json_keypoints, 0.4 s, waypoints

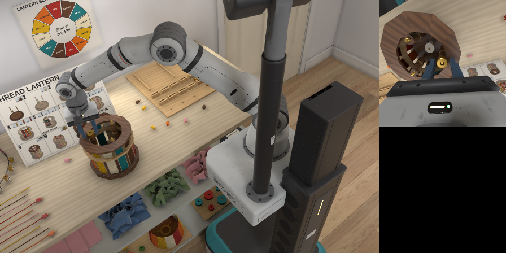R 458 503 177, -1 0 -100, 24 97 0, 35. Base. Camera -519 619 1092, 61 -33 -72, -56 -83 -9
{"arm": {"points": [458.6, 502.6, 297.2, 451.1, 475.9, 177.2, 464.6, 529.7, 177.2]}, "base": [0.0, 0.0, 0.000]}

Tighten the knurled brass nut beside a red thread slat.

{"arm": {"points": [457.6, 502.4, 297.4, 474.2, 480.4, 177.3, 440.8, 524.7, 177.4]}}
